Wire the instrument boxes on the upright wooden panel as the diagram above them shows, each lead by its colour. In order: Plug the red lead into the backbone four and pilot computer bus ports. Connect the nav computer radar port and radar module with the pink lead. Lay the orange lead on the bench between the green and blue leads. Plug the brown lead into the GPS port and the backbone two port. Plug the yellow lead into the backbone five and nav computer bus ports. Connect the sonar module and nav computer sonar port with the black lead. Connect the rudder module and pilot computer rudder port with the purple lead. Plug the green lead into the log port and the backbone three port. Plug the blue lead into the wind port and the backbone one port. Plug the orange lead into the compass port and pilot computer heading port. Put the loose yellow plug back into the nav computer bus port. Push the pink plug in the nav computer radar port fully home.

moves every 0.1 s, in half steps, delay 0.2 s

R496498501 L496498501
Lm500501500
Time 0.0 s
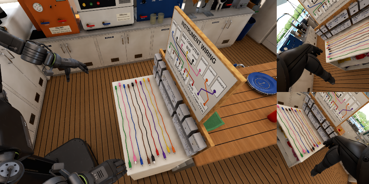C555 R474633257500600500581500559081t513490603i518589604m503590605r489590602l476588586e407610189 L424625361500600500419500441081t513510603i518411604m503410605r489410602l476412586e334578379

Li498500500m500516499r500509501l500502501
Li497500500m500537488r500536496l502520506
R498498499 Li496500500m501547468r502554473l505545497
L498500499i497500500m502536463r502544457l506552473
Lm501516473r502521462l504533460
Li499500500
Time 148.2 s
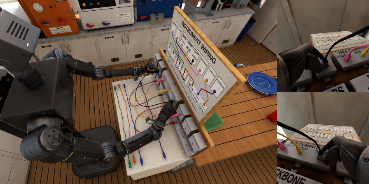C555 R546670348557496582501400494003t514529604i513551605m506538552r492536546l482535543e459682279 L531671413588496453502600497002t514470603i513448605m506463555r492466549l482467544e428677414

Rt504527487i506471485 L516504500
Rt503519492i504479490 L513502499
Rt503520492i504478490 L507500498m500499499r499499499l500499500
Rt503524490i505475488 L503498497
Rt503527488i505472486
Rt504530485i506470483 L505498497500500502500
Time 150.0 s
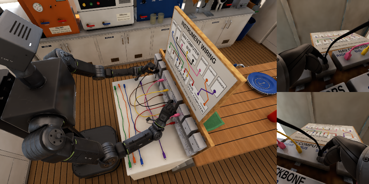C555 R546671348557497582502400495009t514525604i513555606m506538553r492536547l482535543e459682279 L532671413588497453501600497008t514474604i513444606m506462553r491465547l482465543e427677414

R499498498i500501500m500500502r500499503 Lm500500505r500500504
R490498491i500499500m500498504l500500501 L486498499t499501500m500499504r500500502l500500502
R471496483t499500501r500500502l500500501 L467498500m500500502r500500502l501500501
R457496471497502503500l500500501 L448498504503498503500m500500502l501500501
R452494462490508506500m500500502 L439496506506494508500
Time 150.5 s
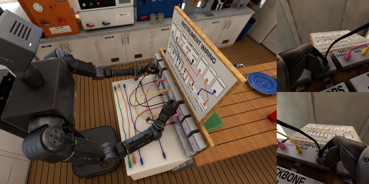C555 R545670347557497582502400495013t513522604i512558605m506536560r492534552l482534547e457683277 L530671413588498453501600497013t513478604i513442605m506463561r491465553l482467548e425678415

R457496457483512510500r500500502l500500501 L441496505509488514500r500500501l500500501
R465498457478518515500l500500501 L451500501511482521500r500500501l500500501
R471504456475520517500m499501501 L459506499514480526500
R475506457473522518500l501499501 L464508497516478528500
R475508457471522518500 L466510498518478529500r500501501
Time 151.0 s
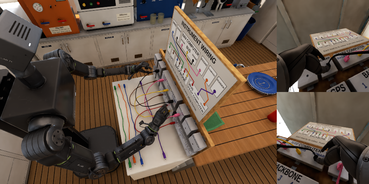C555 R538670339563509577509401505012t513522605i512557605m506536562r492534555l482533549e447687267 L520671414591509460491600502013t513479604i513442605m506464562r491466555l482467550e410681418

R477508460471522518500 L468510496518478529500
R478510462474520516500 L472510495516480526500
R485508470480516514500 L478508497511484521500
R491506479487510509500 L486506499509490514500
R494502490
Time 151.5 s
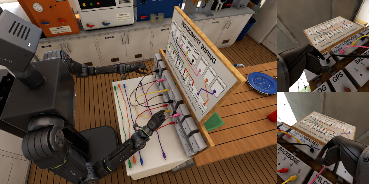C555 R533674330572534561525406523013t513522605i513558605m505536562r492534555l483532550e437688254 L513675414592534479468594511013t513479604i513443605m506464562r491466556l482467550e393679422

R497500495498502501500 L496500499501498502500
L498500500
hold
R498500500
hold
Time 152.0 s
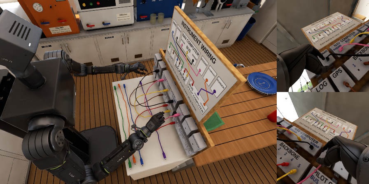C555 R533674328572537558528407525013t513522605i513558605m505536562r492534555l483532550e436687253 L513675414591537481465593512013t513479604i513443605m506464562r491467556l482467550e391679423

R498502500
Re496488507 L498500500e504490491
Re491476512 Le506480485
Re488466518 Le507472481
Re487464520 L499500498e507468479
Re490462518 Le507468479
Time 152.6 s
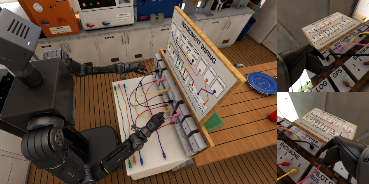C555 R533674328572537558528407525013t513522605i513558605m505536562r492534555l483532550e435686254 L513675414591537481465593512013t513479604i513443605m506464562r491467556l482467550e392678422

Re491462519 Le509468481
R498498500e494466515 Le508470483
Re495472513 L499496498e507474489
Le504482493
hold
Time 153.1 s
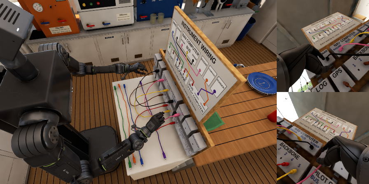C555 R533674328572537558528407525013t513522605i513558605m505536562r492534555l483532550e432678257 L513676414591537481465593512013t513479604i513443605m506464562r491467556l482467550e393671418

L498498500
hold
hold
R496500491493504503500 L494500499503496505500
R492504482488508507500 L488504499507490512500
R487510468478516513500 L480510497513484522500
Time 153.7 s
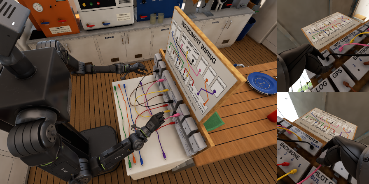C555 R532674328572538558528408526013t513522605i513558605m505536562r492534555l483532550e432676258 L513676414591538482464593512013t513479604i513443605m506464562r491467556l482467550e393669417

R483514459471522518500 L474514496518478529500
R482516453466526521500 L472516495519474533500
R485518451466526523500 L474518496520474536500
R487520452466526523500 L476520496520474536500
R489522452466526523500 L478520497520474536500
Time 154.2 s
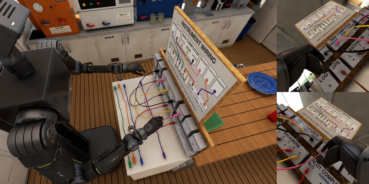C555 R530678320573557537544419538013t513522605i513558605m505536562r492534555l483532550e427674251 L508679415583556501444582515013t513479604i513443605m506464562r491467556l482467550e385667419

R491522453466526523500 L480520497520474536500
R493522453466526523500 L482520498520474536500
R497522454466526523500 L486522497520474536500
R499524452466528523500 L488522497520472536500
R503524451464528522500 L492524498520472536500
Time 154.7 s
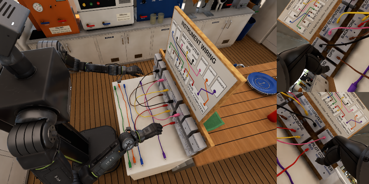C555 R528684309566574507564438545013t513522605i513558605m505536562r492534555l483532550e427672246 L503685415563574524423562513013t513479604i513443605m506464562r491467556l482467550e385664423

R505526452464528522500 L494524499520474536500
R509526453466526523500 L498524500520474536500
R513526454466526523500 L500524500520474536500
R515528454466526523500 L504526499520472536500
R518530457466526523500 L508528500520472538500
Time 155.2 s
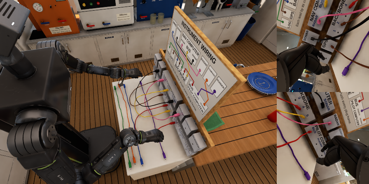C555 R529690297552582475581462544013t513522605i513558605m505536562r492534555l483532550e432672248 L502691416536581546408538503013t513479604i513443605m506464562r491467556l482467550e393667420

R522532458466528523500 L513528499520474538500
R526532459466528523500 L516530502520474536500
R527534463464528522500 L518534502520474536500e572520429
R528534468466526523500e543504562 L518534502519474533500e568522411
R522532478471522518500e530506565 L515532499516478528500e557518415
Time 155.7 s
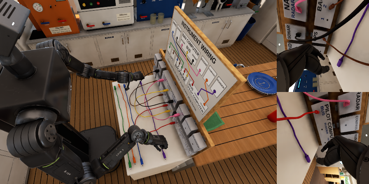C555 R534697287530579446594487533013t513522605i513558605m505536562r492534555l483532550e441673256 L504697417503578562402513488013t513479604i513443605m506464562r491467556l482467550e408671410

R513526487478516513500e519506558 L509526498513484522500e544510436
R503516497488508507500e510504537 L502514499509490514500
hold
L498500500
R498500500500500500500
